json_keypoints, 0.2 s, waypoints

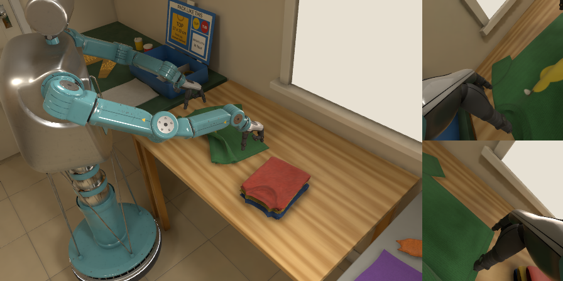R 688 -217 46, 0 0 -100, 99 15 0, 55, tips 16 -2 126, 16 92 127, 6 44 74. L 552 126 78, -1 0 -100, -99 -14 1, 60, tips 15 5 125, 15 -96 126, 7 -44 74. Base. Camera 196 -1210 989, 23 73 -64, 93 -35 -7
{"right": {"points": [687.7, -217.6, 165.8, 650.6, -223.2, 45.8, 724.5, -211.7, 45.8], "thumb": [15.6, -2.0, 125.7], "index": [15.6, 91.9, 127.5], "middle": [6.1, 43.6, 73.5]}, "left": {"points": [552.8, 125.8, 198.2, 512.4, 120.4, 78.4, 591.8, 131.4, 77.9], "thumb": [15.3, 4.9, 125.2], "index": [15.2, -96.5, 126.5], "middle": [6.6, -44.0, 73.9]}, "base": [0.0, 0.0, 0.000]}

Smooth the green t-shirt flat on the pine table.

{"right": {"points": [686.8, -217.1, 162.8, 647.8, -223.1, 42.9, 725.6, -211.0, 42.8], "thumb": [14.6, -3.0, 124.7], "index": [14.6, 96.9, 125.5], "middle": [6.1, 43.3, 73.9]}, "left": {"points": [583.1, 133.8, 195.2, 545.5, 128.9, 75.1, 621.0, 138.4, 75.2], "thumb": [15.3, -0.1, 126.2], "index": [15.2, -94.4, 127.5], "middle": [6.6, -44.0, 72.9]}}
